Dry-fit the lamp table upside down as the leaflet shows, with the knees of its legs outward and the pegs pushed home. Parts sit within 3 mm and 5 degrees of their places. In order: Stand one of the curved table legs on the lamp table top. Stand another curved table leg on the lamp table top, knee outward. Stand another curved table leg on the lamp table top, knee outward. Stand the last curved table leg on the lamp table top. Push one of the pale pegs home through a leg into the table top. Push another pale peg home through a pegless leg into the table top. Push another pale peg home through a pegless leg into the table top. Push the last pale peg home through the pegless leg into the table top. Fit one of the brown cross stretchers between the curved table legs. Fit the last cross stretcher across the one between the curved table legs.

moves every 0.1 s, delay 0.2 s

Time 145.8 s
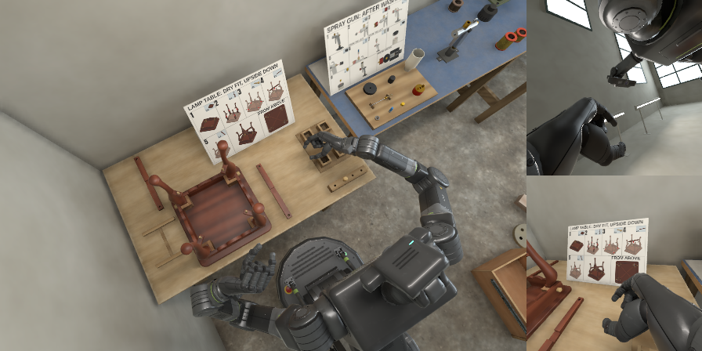C571 R545762362435571474453490588020t515522624i515571625m506543574r490540566l479539560e657761329 L505687261547472584434552554019t515477624i515430626m506457574r490460566l478461559e485781218

L552506508510512503500e525510529
L552508509509512503500e528509527
L551510511509511503500e523507518
L550512513508510502500e516505509
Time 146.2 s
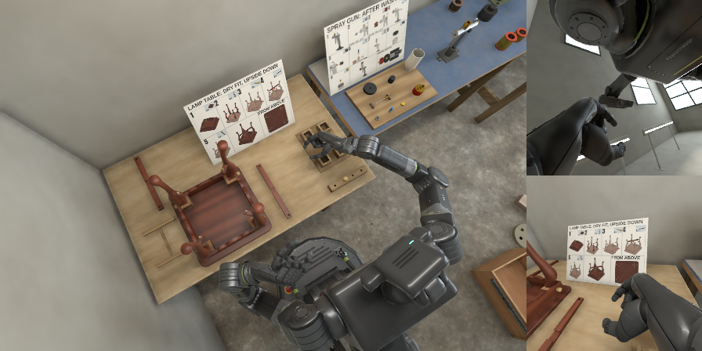C571 R545763362435571474453490588020t515522624i515571625m506543574r490540566l479539560e657761329 L529689264563463569444539573019t515477624i515430626m506457574r490460566l478461559e496786230

L548515515507509502500e507503502
L546518517506507503500e500500501
L543522521504505503500e497498502
L540525524503504503500e500499505
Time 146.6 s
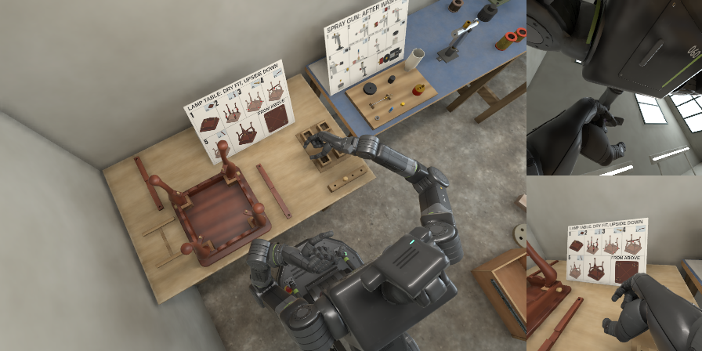C571 R545763362435571474453490588020t515522624i515571625m506543574r490540566l479539560e657761329 L551694270573458554454528584019t515477624i515430626m506457574r490460566l478461559e501787233

L537528526502502504500e499498505
L534530528500500505500e498497505
L529533530499498506500e501499504
L524535532498496507500e506501504
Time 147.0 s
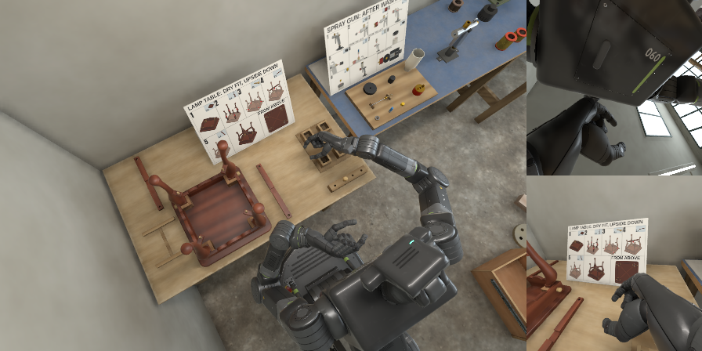C571 R545763362435571474453490588020t515522624i515571625m506543574r490540566l479539560e657761329 L568705280577458548458522588019t515477624i515430626m506457574r490460566l478461559e501787235

L521536533496494507500e506502502
L518537533495492507500
L514537533495490508500
L512538533494489509500
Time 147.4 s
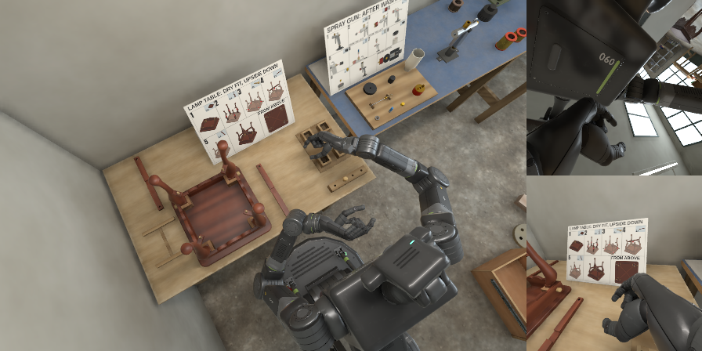C571 R545763362435571474453490588020t515522624i515571625m506543574r490540566l479539560e657761329 L579721294578467554450521584019t515477624i515430626m506457574r490460566l478461559e504788236

L510538533493487509500
L507538533493486509500
L505536531492485509500e496499499
L503533529492485509500
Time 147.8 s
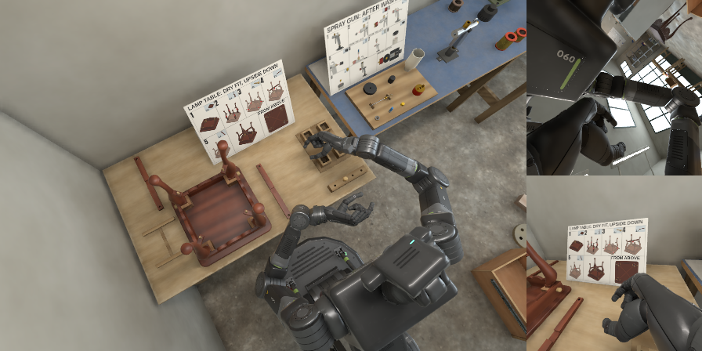C571 R545763362435571474453490588020t515522624i515571625m506543574r490540566l479539560e657761329 L584738309570482569434521572019t515477624i515430626m506457574r490460566l478461559e506788236

L502530526492484509500e492497502
L501529524492484508500e485493506
L500526522492484508500e488493506
L500524520492484508500e501499504
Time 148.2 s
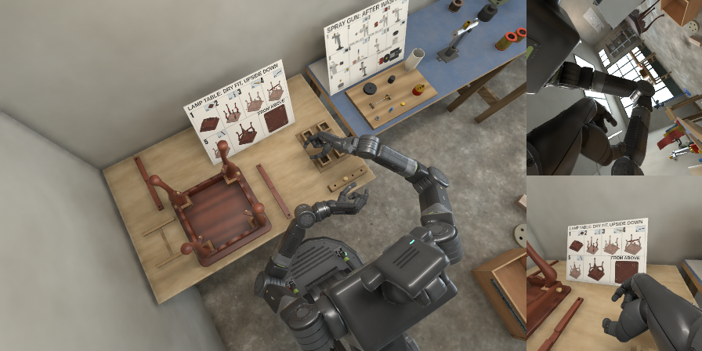C571 R545763362435571474453490588020t515522624i515571625m506543574r490540566l479539560e657761329 L586753322554499584418518554019t515477624i515430626m506457574r490460566l478461559e502787237

L501521518493484508500e516505500
L500519516493484507500e528511496
L500515514493484507500
L500514512492484507500
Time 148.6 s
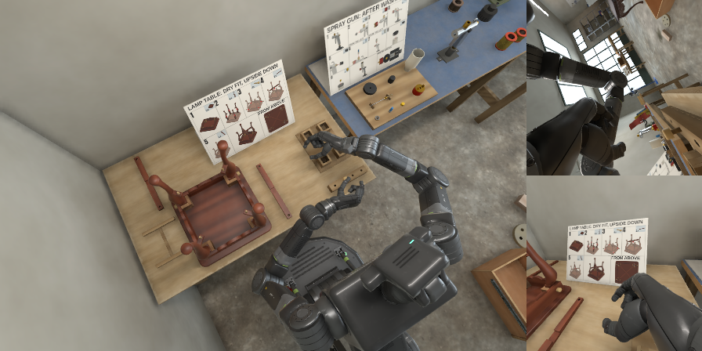C571 R545763362435571474453490588020t515522624i515571625m506543574r490540566l479539560e657761329 L586763332533513593406512531019t515477624i515430626m506457574r490460566l478461559e507788237

L499511509492483507500
L500510506493483507500e541507493
L500511503494487505500e525503496
L500512501496491504500e512501497
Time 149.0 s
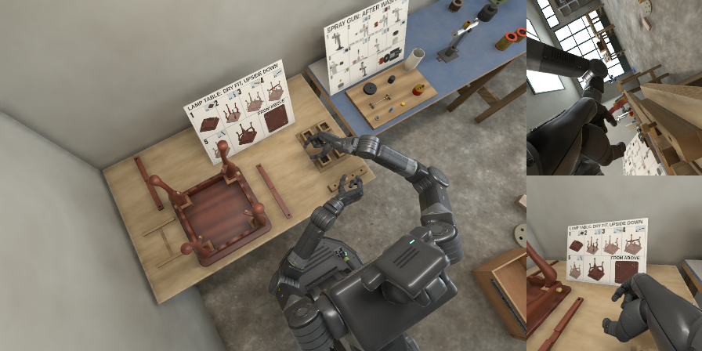C571 R545763362435571474453490588020t515522624i515571625m506543574r490540566l479539560e657761329 L585770337508526596400505507019t515477624i515430626m506457574r490460566l478461559e525792235

L499508500498495502500e504501498
Le502500499
hold
hold
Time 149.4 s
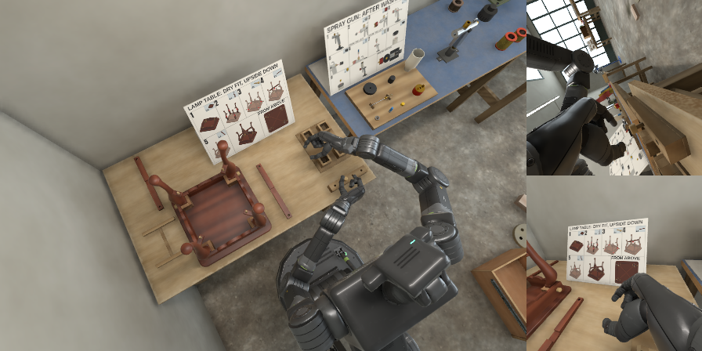C571 R545763362435571474453490588020t515522624i515571625m506543574r490540566l479539560e657761329 L585775338496531595400500495019t515477624i515430626m506457574r490460566l478461559e528793234

hold
hold
L499499499
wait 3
L498506499500499500500e491500500
L497514499e485500499
L498515500e488500498
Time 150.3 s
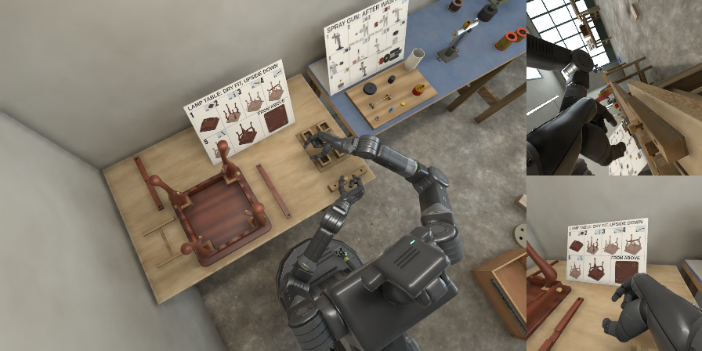C571 R545763362435571474453490588020t515522624i515571625m506543574r490540566l479539560e657761329 L584775338496531595400500495019t515477624i515430626m506457574r490460566l478461559e526793234

L499511500t500498500i500503500
L500506499t500492500i500509500
L500503498t500489500i500512500
L500500499t500489500i500509500
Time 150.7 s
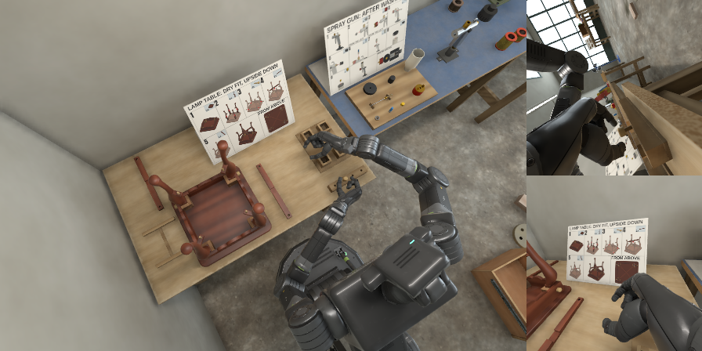C571 R545763362435571474453490588020t515522624i515571625m506543574r490540566l479539560e657761329 L584781338495531595400500494017t515476624i516431626m506457574r490460566l478461559e523793233

Lt500497500i501506500
Li501505498
Lt501493497i502512496m500500498r500500498l501500498
L499494499t501485495i502516494m500500497r500500497
